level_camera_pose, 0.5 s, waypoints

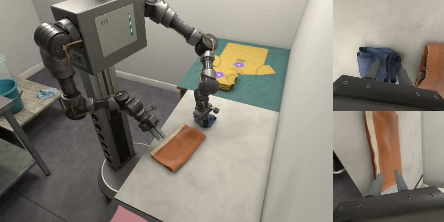R -62 890 797, 62 71 -35, 62 -71 -34, 33. L 191 953 959, 16 99 5, -73 15 -67, 43. Base. Camera 1772, -2 67 75, 100 3 0
R485723449562571465562429466033 L548738490516599505427515433043 B500500500

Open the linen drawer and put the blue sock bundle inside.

L548740490515599505427514433023
